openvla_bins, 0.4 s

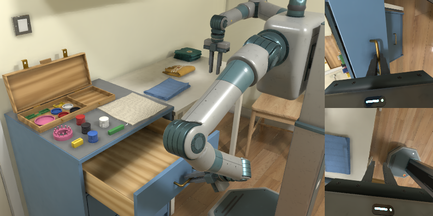R 279 -198 1726, -1 89 46, 81 28 -51, 30. L 109 289 1320, -64 27 71, 44 90 6, 10. Base. Camera 1548, 1 -89 -46

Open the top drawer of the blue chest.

128 128 128 128 128 128 61 134 130 123 128 128 128 0 128 128 128
